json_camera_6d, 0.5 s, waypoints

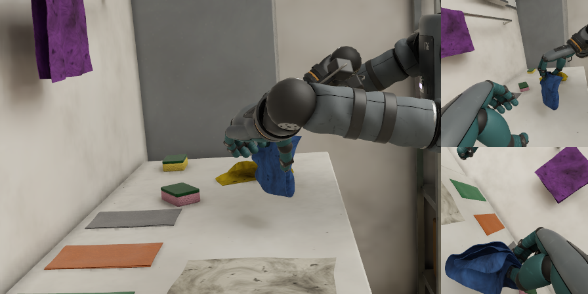R 102 -13 1199, -31 91 27, -92 -21 -34, 2, tips 17 38 123, 21 56 125, 4 54 125, -13 51 122, -28 52 109. L 81 10 937, 22 64 73, 60 51 -62, 49, tips 15 -15 124, 21 -79 125, 4 -79 125, -12 -79 121, -28 -81 109. Camera 401, -8 -98 -19
{"right": {"position": [0.102, -0.013, 1.199], "rotation": [0.253, 0.354, -0.900, -0.916, -0.210, -0.340], "gripper": 0.002, "thumb": [0.017, 0.038, 0.123], "index": [0.021, 0.056, 0.125], "middle": [0.004, 0.054, 0.125], "ring": [-0.013, 0.051, 0.122], "little": [-0.028, 0.052, 0.109]}, "left": {"position": [0.081, 0.010, 0.937], "rotation": [0.772, -0.576, 0.269, 0.596, 0.507, -0.623], "gripper": 0.049, "thumb": [0.015, -0.015, 0.124], "index": [0.021, -0.079, 0.125], "middle": [0.004, -0.079, 0.125], "ring": [-0.012, -0.079, 0.121], "little": [-0.028, -0.081, 0.109]}}

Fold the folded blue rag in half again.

{"right": {"position": [0.108, -0.015, 1.179], "rotation": [0.387, 0.567, -0.728, -0.877, -0.018, -0.481], "gripper": 0.000, "thumb": [0.017, 0.055, 0.117], "index": [0.020, 0.047, 0.122], "middle": [0.004, 0.050, 0.123], "ring": [-0.013, 0.050, 0.122], "little": [-0.027, 0.052, 0.109]}, "left": {"position": [0.081, 0.010, 0.936], "rotation": [0.772, -0.576, 0.269, 0.596, 0.507, -0.623], "gripper": 0.049, "thumb": [0.015, -0.015, 0.124], "index": [0.021, -0.079, 0.125], "middle": [0.004, -0.079, 0.125], "ring": [-0.012, -0.079, 0.121], "little": [-0.028, -0.082, 0.109]}}
